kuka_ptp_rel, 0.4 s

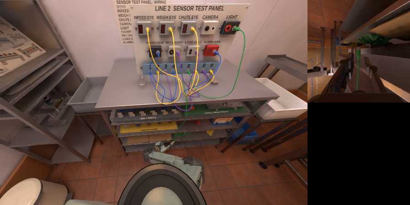R joints 50 43 -137 85 -24 -103 -49, 651 -63 422, 67 -68 -28, 71 71 -3, 28. Torso joints 581. Base. Head 10 45. Camera 236 14 1313, 70 12 -71, 17 -99 0

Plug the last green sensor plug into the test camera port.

PTP_REL {A1 -0.37, A2 0.73, A3 1.37, A4 -4.72, A5 0.70, A6 5.12, A7 0.96}
